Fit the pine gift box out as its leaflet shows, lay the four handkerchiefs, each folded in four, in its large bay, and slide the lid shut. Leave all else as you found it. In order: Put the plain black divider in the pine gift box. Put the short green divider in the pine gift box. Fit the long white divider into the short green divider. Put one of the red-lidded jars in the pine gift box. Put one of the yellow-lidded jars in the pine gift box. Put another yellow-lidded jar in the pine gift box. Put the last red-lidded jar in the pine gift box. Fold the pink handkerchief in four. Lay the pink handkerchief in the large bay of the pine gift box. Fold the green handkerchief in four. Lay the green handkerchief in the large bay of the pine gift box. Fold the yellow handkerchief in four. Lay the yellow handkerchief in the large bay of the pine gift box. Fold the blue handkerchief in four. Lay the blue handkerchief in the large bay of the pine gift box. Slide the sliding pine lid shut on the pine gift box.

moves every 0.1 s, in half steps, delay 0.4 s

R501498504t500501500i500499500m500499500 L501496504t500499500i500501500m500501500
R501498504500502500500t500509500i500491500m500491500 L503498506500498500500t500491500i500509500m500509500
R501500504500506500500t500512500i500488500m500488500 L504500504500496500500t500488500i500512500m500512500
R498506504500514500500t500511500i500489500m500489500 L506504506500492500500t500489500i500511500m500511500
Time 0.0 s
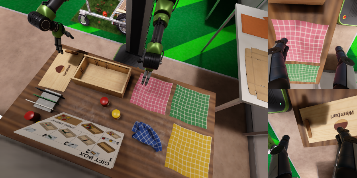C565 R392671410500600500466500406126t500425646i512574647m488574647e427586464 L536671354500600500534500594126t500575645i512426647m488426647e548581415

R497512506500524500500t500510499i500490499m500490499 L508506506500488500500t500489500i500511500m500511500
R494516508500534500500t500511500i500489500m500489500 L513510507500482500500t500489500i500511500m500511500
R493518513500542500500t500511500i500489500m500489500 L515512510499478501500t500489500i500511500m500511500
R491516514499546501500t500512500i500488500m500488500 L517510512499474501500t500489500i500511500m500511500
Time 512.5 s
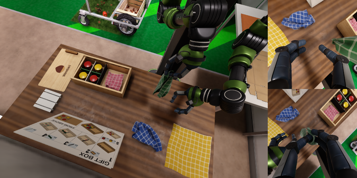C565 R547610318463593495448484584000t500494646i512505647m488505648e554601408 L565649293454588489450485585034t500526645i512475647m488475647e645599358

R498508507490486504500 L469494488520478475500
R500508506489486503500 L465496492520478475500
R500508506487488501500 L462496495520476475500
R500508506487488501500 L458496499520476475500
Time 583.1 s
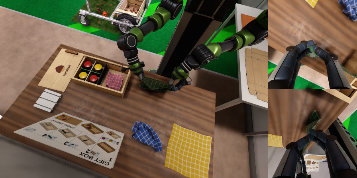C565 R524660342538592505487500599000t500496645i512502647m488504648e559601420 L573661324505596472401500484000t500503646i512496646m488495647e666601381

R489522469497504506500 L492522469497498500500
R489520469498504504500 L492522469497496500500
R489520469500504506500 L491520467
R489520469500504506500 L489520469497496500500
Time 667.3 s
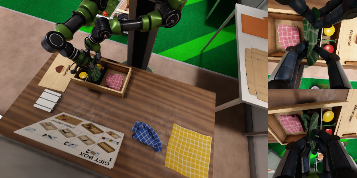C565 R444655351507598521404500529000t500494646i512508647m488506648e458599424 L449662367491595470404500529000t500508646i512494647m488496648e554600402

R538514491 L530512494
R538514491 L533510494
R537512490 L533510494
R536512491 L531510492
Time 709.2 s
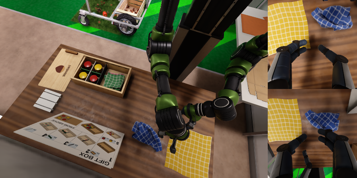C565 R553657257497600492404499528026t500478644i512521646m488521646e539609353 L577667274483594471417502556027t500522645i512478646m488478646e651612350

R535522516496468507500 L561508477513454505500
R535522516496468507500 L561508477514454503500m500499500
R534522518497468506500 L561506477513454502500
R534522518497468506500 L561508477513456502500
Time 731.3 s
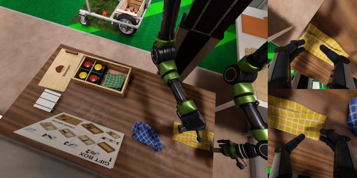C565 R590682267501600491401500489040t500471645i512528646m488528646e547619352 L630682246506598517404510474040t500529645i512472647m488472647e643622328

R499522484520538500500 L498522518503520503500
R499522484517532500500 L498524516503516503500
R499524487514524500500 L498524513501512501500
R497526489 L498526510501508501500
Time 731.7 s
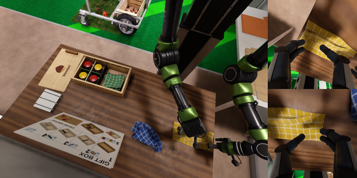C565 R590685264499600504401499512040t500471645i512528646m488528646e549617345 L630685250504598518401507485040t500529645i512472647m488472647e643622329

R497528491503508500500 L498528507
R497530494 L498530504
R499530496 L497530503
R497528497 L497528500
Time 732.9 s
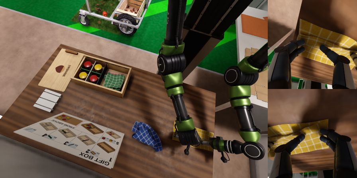C565 R590698259501599517406495534040t500471645i512528646m488528646e551611333 L630698252504598519400505497040t500529645i512472647m488472647e643622326

R499498499 L497498497
R497498494 L497498491
R497498491 L496498490
R496498490 L496498487
R496498490 L496498484
R496498490 L496498484
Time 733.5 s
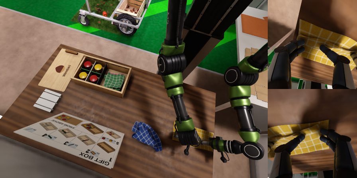C565 R590698258501599516406496534040t500471645i512528646m488528646e551611333 L630698252504598519400505497040t500529645i512472647m488472647e643622326

R496498490500498500500 L496498487500498500500
R496498490 L496498487
R496498490 L496498487
R496498490 L496498487
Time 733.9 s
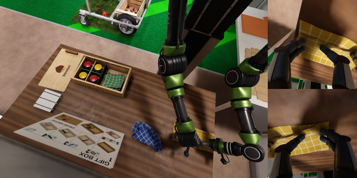C565 R589699257501599516406496534040t500471645i512528646m488528646e551609331 L629698250505598519400505497040t500529645i512472647m488472647e643621323

R496500493 L497498491
hold
hold
hold
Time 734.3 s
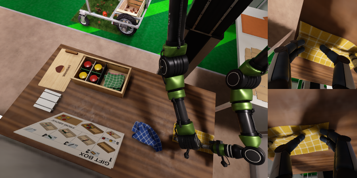C565 R589698254501599516406495533040t500471645i512528646m488528646e552608328 L629698247504598519400505496040t500529645i512472647m488472647e643621321

hold
R500494503497500500500t500504500i500495500m500495500 L499494501t500495500i500505500m500505500
R500490503496498498500 L499490501499498499500
R498482504494496497500t500504500 L500482503496496498500t500495500i500505500m500505500
R497474506494492497500t500504500i500495500m500496500 L498474504494494497500t500498500i500501500m500501500
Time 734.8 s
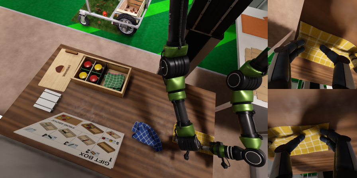C565 R589699253501599517406495533040t500471645i512528646m488528646e552607326 L629698246504598519400505496040t500529645i512472647m488472647e643621319

R497464508493490496500i500498500m500498500 L498466507493492498500t500492497i500506498m500506498
R496458507490488496500t500509497i500493498m500493498 L498460507493490498500t500487496i500510497m500510497
R496464507490480496500t500506500i500495500m500496500 L500464506493484498500t500496500i500507500m500507500
R497474506492470497500t500503501m500496501 L500474506493474498500t500500502i500502501m500502501
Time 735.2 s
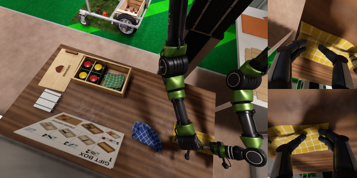C565 R589697253502599514405497532032t500475645i512524646m488523646e552608328 L629697246505598518400506495030t500524645i512477647m488477647e643621320

R498482504494462500500t500501502i500498501m500498501 L498482504493468498500t500501503i500501502m500501502
R498486504494458503500t500503501i500496501m500496501 L500486506493462498500t500498501i500503501m500503501
R498486504494456503500t500503499i500498499m500498499 L501486504493462498500t500497499i500503499m500502499
R497488506494454503500t500511496i500492497m500491497 L500488506493460498500t500488495i500509497m500509497
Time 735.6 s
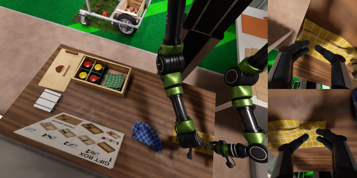C565 R588691254503600509403501523019t500482644i512518646m488518646e550611333 L629691246504599515401506488015t500516644i512484645m488484645e643622325

R497488506494454503500t500503499i500497499m500497499 L498486504493460498500t500497499i500503499m500503499
R496488504494454503500t500509497i500493498m500493498 L498488507493460501500t500492497i500507498m500507498
R496488504494456503500t500497502i500502502m500502502 L500488506493462501500t500505503i500497502m500497502
R497488503494456503500t500502500i500499500m500498500 L500488506494462500500t500499500i500501500m500501500
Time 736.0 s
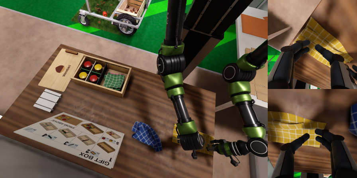C565 R588689254500600506400500500013t500484645i512515646m488515646e550610332 L629689246503599512406506467011t500515645i512486646m488486646e643622331

R497488506494454503500t500495503i500503502m500503502 L500486506493460498500t500506503i500496502m500496502
R497486506494454503500 L498488507493460498500
R497486506496454501500 L498488507492460500500
R496486504494456503500t500498500m500501500 L498488507492462500500
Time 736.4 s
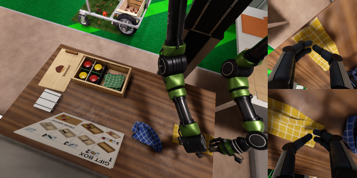C565 R587687255497600502404498474004t500490644i512511645m488511646e551609330 L629687247500600509416505446003t500510644i512490645m488490645e642623337

R496488504494456503500 L500486506493462498500
R497488506494456503500 L500486506493460498500
R497488506494454503500 L500488506494460500500
R497488506494456503500 L498488507493462501500
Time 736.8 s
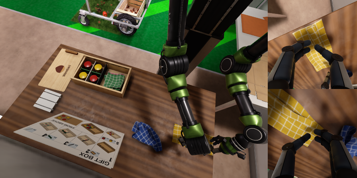C565 R587685255496600498414496449009t500487646i512512647m488512647e552608329 L629685248499600505430503428009t500514646i512488647m488487646e642622343

R496488504496460501500 L497488506494464500500
R496490504496464501500 L498490504494468500500
R497492503496472501500 L498492504496476498500
R498494504499482501500 L498494504496484498500
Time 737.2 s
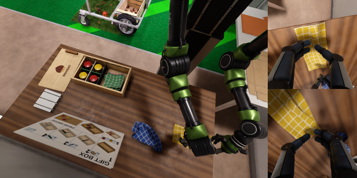C565 R587684255496600493430492429010t500486645i512512647m488513647e553607328 L629683248499600501448500414010t500514646i512488647m488487646e643622348

R498496504499490501500
hold
L500498503
hold
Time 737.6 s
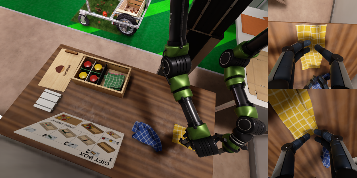C565 R586682255497599490445490417010t500486645i512512647m488513647e554607327 L629682248499600498464498407010t500514646i512488647m488487646e644622352

hold
R499504501 L500504503
R499518501e502516496 L500516503e500518497
R499534501e502534496 L500534503e500536497
R499548501e500548497 L499548501e500550497
R499548501e500552497 L499550501e500554497
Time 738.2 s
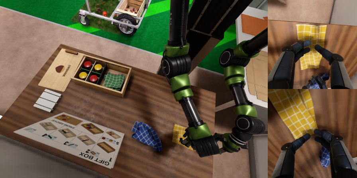C565 R586682256496599490448489416010t500486645i512512647m488513647e554607328 L629682249499600497466497406010t500514646i512488647m488487646e644622353

R499540501e500544497 L499540501e500546497
R500522503
hold
hold
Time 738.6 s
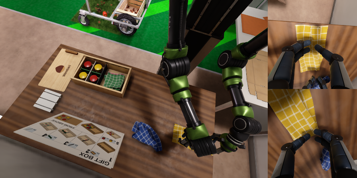C565 R586687255496599490448489416010t500486645i512512647m488513647e554611327 L629687249499600497466497406010t500514646i512488647m488487646e644626353

hold
hold
hold
R499500501 L499500501
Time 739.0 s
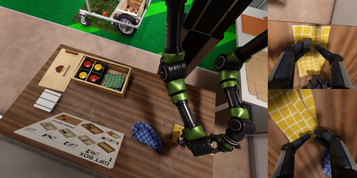C565 R586692255496599490448489416010t500486645i512512647m488513647e554617327 L629692248499600497466497406010t500514646i512488647m488487646e644632353

R499502501501500499500 L499502501
R499506501504498499500 L500506503
R499512501506496497500 L500512503
R500516500509496497500 L500516503
R499520501509494497500 L499520501
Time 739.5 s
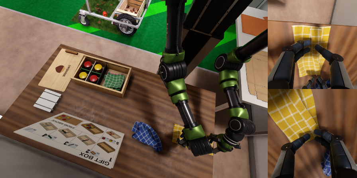C565 R586692255496599490448489416010t500486645i512512647m488513647e554617327 L629692248499600497466497406010t500514646i512488647m488487646e644632353

R499518499509494497500 L499518501
R497516500509496497500 L497516503
R499512501 L499512501
R498508504504498499500
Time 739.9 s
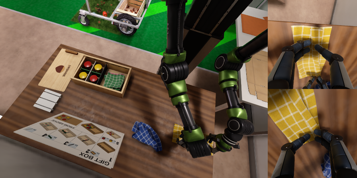C565 R586694255498600493449493414010t500486645i512512647m488513647e555615325 L629694249499600497466497406010t500514646i512488647m488487646e644632353

L500504503
hold
hold
R499498501
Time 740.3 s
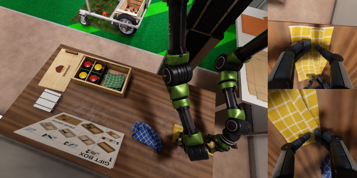C565 R586697255499600498451498413010t500486645i512512647m488513647e556611319 L629697248499600497466497406010t500514646i512488647m488487646e644632352

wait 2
R498502504 L500502506501500501500
R500504506 L500506508
L501506510
hold
R500500503
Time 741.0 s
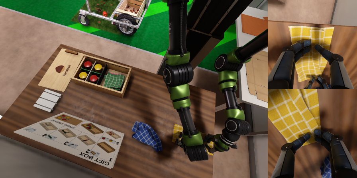C565 R586698255499600498452498413010t500486645i512512647m488513647e556610318 L629697249499600497466497406010t500514646i512488647m488487646e644632352

hold
hold
hold
hold
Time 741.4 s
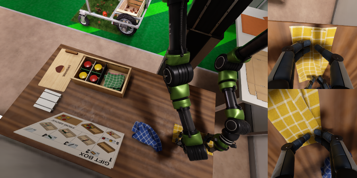C565 R586698256499600498452498413010t500486645i512512647m488513647e556610318 L629698250499600498466498406010t500514646i512488647m488487646e644632353

L499500501
R498500504 L499502501
R498502504
L499502501
R499502501 L499502501
hold
L500502503
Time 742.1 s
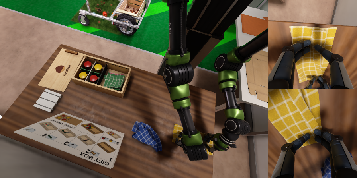C565 R586699256499600498452498413010t500486645i512512647m488513647e556610318 L629699250499600498466498406010t500514646i512488647m488487646e644632353

Ri500501500
Rm500501500
Li500499500
hold
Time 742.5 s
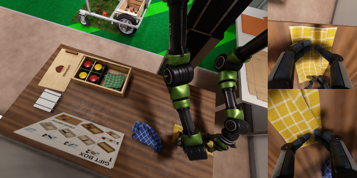C565 R586699256499600498452498413010t500486645i512512647m488513646e556610318 L629699249499600498466497406010t500514646i512487647m488487646e644632353

Rt500498500i500503500m500503500 Lt500503500i500497500m500497500
R499500501i500504500 L499502501i500496500
R497500500t500496500i500506500m500505501 L497502500t500505500i500494500m500495500
R497500497m500505501 L497500497t500506500i500494500m500494500
R497500497t500494501i500506501m500507501 L496500496t500508501i500492501m500492501
R497500497i500505501 L496500496i500493501m500493501
R496500498t500494501m500508501 L496502496t500508500i500492501m500492501
R496500498t500494500i500502500m500507501 L499502496i500493501m500493501
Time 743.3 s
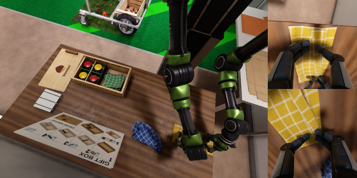C565 R586699255499600498452498413015t500484645i512516646m488515646e556609318 L629699249499600498466497406015t500516645i512484646m488485646e644632352

R496502498t500493500i500503500m500508501 L499502496t500509500i500491500m500491500
R497502497t500496500 L499502496t500503500
R497500497t500496500i500504500m500508501 L497500497i500491500m500491500
R497500497m500508501 L497500497i500493501
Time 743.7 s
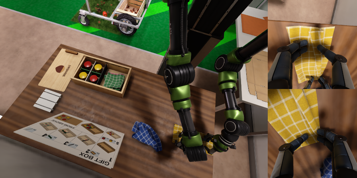C565 R586699254499600498452498413024t500479646i512520647m488520646e556608316 L628699248499600498466497406027t500523645i512478646m488478646e644632351

R496500498t500496500i500504500m500509501 L497500497t500501500i500492501m500493501
R496500498i500502500 L497502497
R496500498t500496500i500502500m500508500 L497502497t500504501i500493501m500494501
R496500498 L497502497t500503500
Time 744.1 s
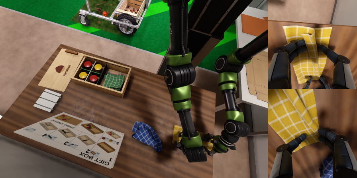C565 R585699254499600498452498413032t500474645i512524647m488524646e556607315 L628699247499600498466498406040t500528645i512471646m488471646e644632350

R496500498t500495500i500503500m500507500 L497502497t500505500i500494500m500494500
R497500497m500501500 L497502497t500503500i500495501
R497502497m500496500 L497500497
Rt500505499i500495499m500496499 L499500499i500498501m500498500
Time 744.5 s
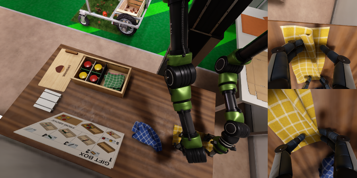C565 R585699253499600498452498413041t500471645i512526647m488531647e556607314 L628699246499600498466498406047t500530646i512466646m488466647e644632349

Rt500514497i500489497m500491498 Li500499501m500502501
Rt500522494i500483496m500486497 Li500501500m500504500
Rt500518495 Li500502500m500505500
Rt500508498i500492499m500493499 Li500503500
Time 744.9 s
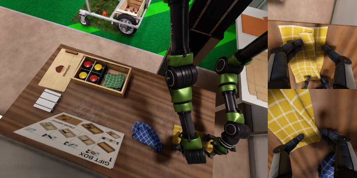C565 R584699252499600499452499413046t500467645i512529647m488532647e556605313 L627699245499600498466498406054t500534646i512463647m488462646e643632348

Rt500500502i500497501m500498501 Li500503500
Rt500496504i500500502m500501502 Li500504500
Rt500496503i500502502
Ri500501501 Li500504500
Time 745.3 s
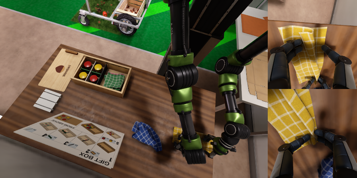C565 R584700252499600498452498413012t500487640i512513643m488520644e556604312 L627699245499600498466498406053t500534646i512463647m488465647e643632348

Rt500498501i500501501
R497498503i500501501m500502501 Li500503500
Rt500498502
R496496501 Lm500501500
R497494500497500500500t500498501
R496492498496500501500
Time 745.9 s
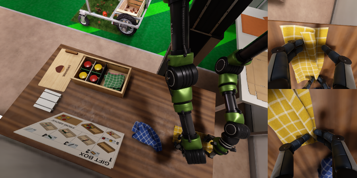C565 R584699252499600498452498413016t500484644i512514646m488520645e556604312 L627699245499600498466498406050t500534646i512467647m488467647e643632348

R496490496t500499500
R497490494494498503500
R499490493491500503500t500494500i500509500m500502500
R500492492489500503500t500488500i500515500m500508500
R499494493491500503500 Li500501500
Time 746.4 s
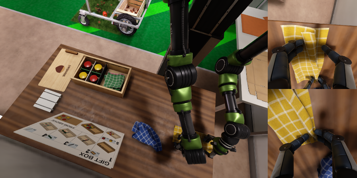C565 R584699252499600498452497413019t500482645i512514646m488521646e556606314 L627699245499600498466498406050t500534646i512467647m488467647e643632348

hold
hold
hold
L499498501i500500501
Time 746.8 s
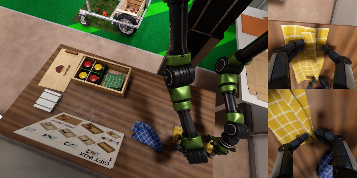C565 R584698250498600493452493413028t500477645i512521646m488523646e556608316 L627699245499600498466498406049t500534646i512468647m488467647e643632348

hold
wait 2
L500500503i500500499
hold
R500498500497500500500
